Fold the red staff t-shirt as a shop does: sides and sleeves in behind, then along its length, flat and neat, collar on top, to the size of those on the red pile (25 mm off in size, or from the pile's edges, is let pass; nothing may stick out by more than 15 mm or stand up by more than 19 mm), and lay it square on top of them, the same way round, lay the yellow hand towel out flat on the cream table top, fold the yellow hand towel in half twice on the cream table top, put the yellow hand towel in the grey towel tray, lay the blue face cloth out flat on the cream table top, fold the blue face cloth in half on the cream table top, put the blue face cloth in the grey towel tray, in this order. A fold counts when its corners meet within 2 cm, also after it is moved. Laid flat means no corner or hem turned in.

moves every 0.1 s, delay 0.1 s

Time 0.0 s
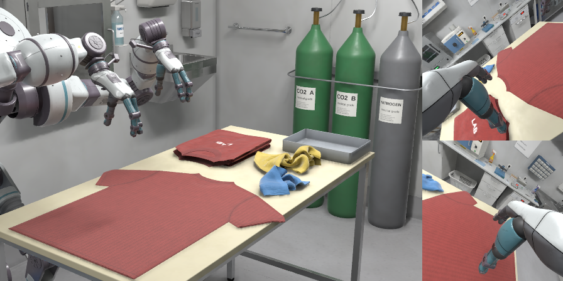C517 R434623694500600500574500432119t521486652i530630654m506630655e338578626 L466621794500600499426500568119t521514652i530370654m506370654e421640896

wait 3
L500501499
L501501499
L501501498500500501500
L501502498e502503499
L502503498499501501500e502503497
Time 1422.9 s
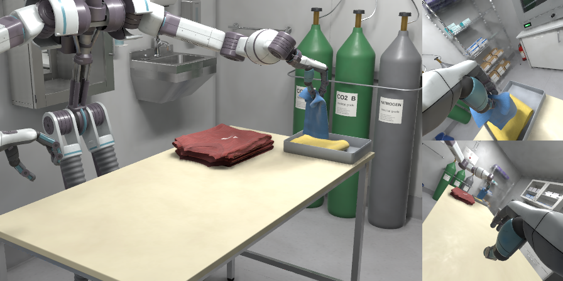C517 R381645661544587523576450541060t521518653i530598655m506598655e285581724 L608627828519598508411521459007t513459653i530434654m505429657e529595919

L499500500501498500500
hold
L500500500
hold
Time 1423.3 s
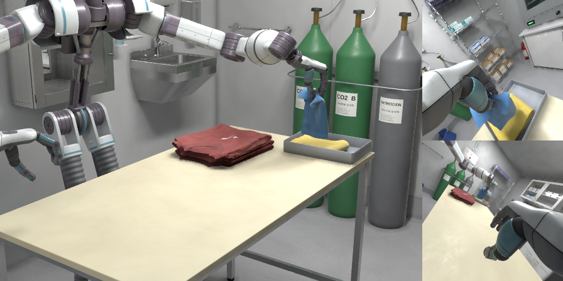C517 R381645661544587523576450541060t521518653i530598655m506598655e285581724 L608627828519598509412521457007t513459653i530434654m505429657e529595917

hold
hold
hold
hold
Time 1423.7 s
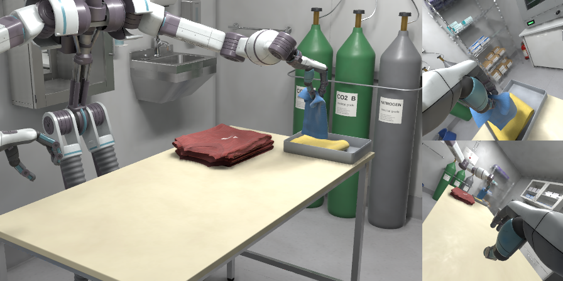C517 R381645661544587523576450541060t521518653i530598655m506598655e285581724 L608627828519598509412521457007t513459653i530434654m505429657e529595917

hold
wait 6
L500502500
L499505499
L497510497
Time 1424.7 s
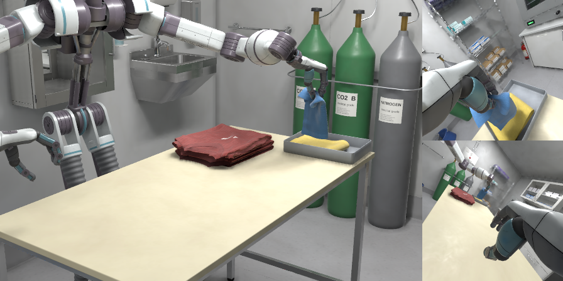C517 R381645661544587523576450541060t521518653i530598655m506598655e285581724 L608628828519598509412521457007t513459653i530434654m505429657e529596917

L496512496
L495514496
L495515496e499504499
L494515495e499503498
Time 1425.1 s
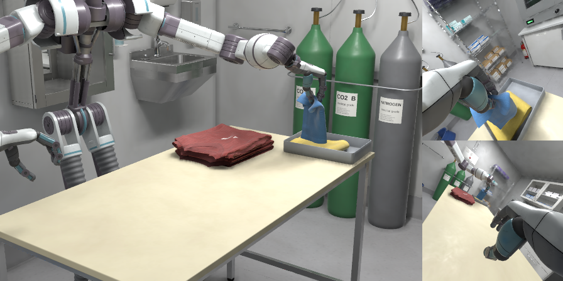C517 R381645661544587523576450541060t521518653i530598655m506598655e285581724 L606633827519598509412521457007t513459653i530434654m505429657e528598916

L495512494
L494510493
L493510492
L492507490
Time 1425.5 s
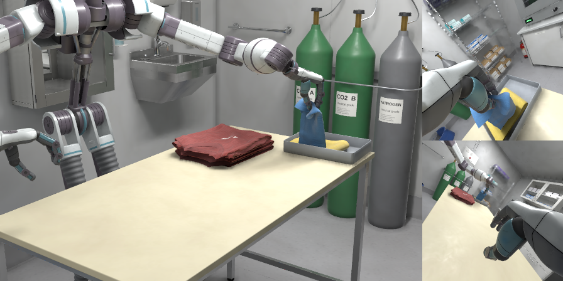C517 R381645661544587523576450541060t521518653i530598655m506598655e285581724 L604638825519598509412521457007t513459653i530434654m505429657e527600915

L492505489
L492506489
L492506489
L491506488
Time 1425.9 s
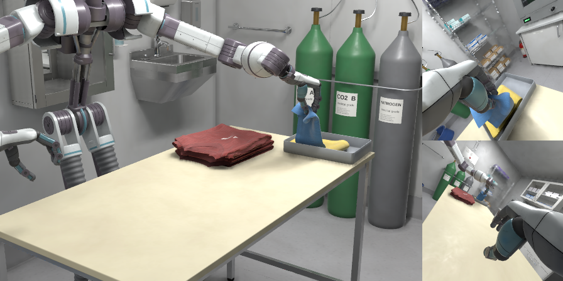C517 R381645661544587523576450541060t521518653i530598655m506598655e285581724 L601641820519598509412521457007t513459653i530434654m505429657e527602912

L491507488
L492508489
L492509489
L492509489499500501500e499503492
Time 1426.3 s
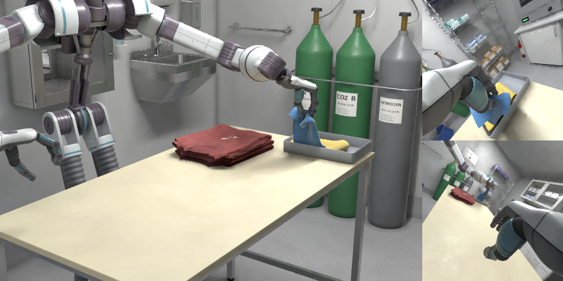C517 R381645661544587523576450541060t521518653i530598655m506598655e285581724 L597644815519598509412521457007t513459653i530434654m505429657e526605907

L492510489
L492510489499499501500
L492511489
L493511490500500502500
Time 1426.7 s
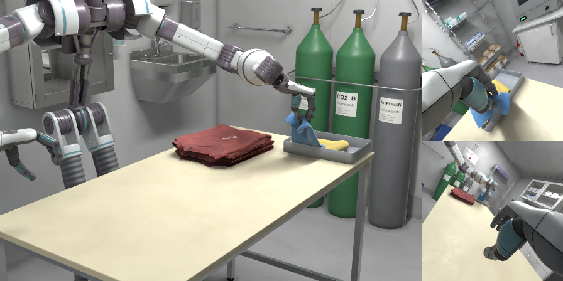C517 R381645661544587523576450541060t521518653i530598655m506598655e285581724 L593649810517598508412519456007t513459653i530435654m505429657e525607904

L493511490
L493511489499500501500
L493511490498500502500
L493512490
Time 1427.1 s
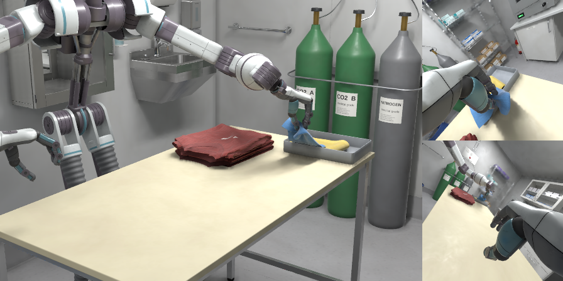C517 R381645661544587523576450541060t521518653i530598655m506598655e285581724 L590654805515599507412516456007t513459653i530435654m505429656e523610899

L493512490499500502500
L493513490499500502500
L494512491499499502500e498503493
L494512492499499502500e498502494
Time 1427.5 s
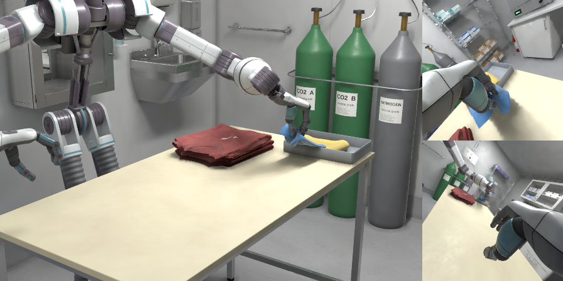C517 R381645661544587523576450541060t521518653i530598655m506598655e285581724 L587659801512599506411513456007t513459653i530435654m505430656e522612896

L495512493499500502500
L495512493499500502500
L495513493499500502500
L495513493498500502500
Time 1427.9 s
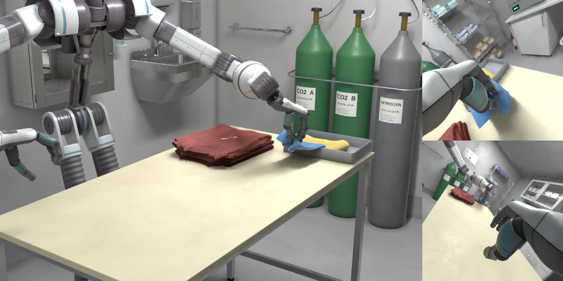C517 R381645661544587523576450541060t521518653i530598655m506598655e285581724 L585664798509599505411510456007t513460653i530435654m505430656e521614893

L495513493498500502500
L496512494499500502500
L496510495
L497508496499500501500
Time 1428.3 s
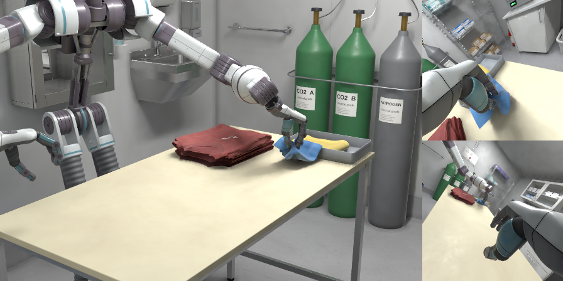C517 R381645661544587523576450541060t521518653i530598655m506598655e285581724 L583670795506600503411506456007t513460653i530435654m505430656e519616891

L498506497
hold
hold
hold
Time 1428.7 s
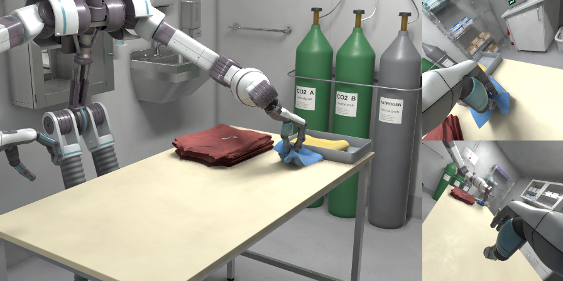C517 R381645661544587523576450541060t521518653i530598655m506598655e285581724 L582673793505600502410505456007t513460653i530435654m505430656e518618890

hold
L498500498
L496500495500499501500
L493500492
L491500489
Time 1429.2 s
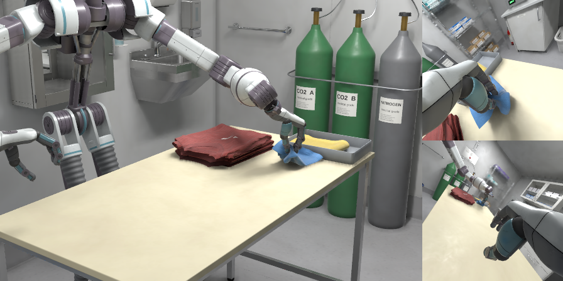C517 R381645661544587523576450541060t521518653i530598655m506598655e285581724 L581673792504600502411505456007t513460653i530435654m505430656e518618889

L489500487e499499489
L488500485500500501500
L489500486
L489500487500500501500
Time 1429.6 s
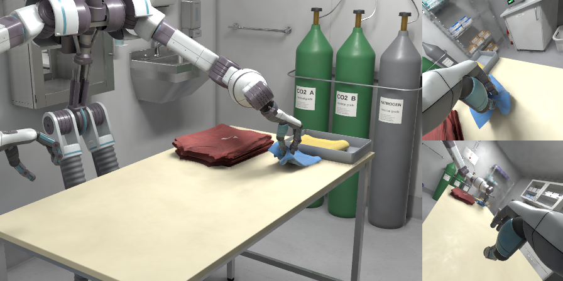C517 R381645661544587523576450541060t521518653i530598655m506598655e285581724 L576673787504600502411504455007t513460653i530435654m505430656e517618885

L490500487
L490500488500500501500
L491501489
L491501489499500501500
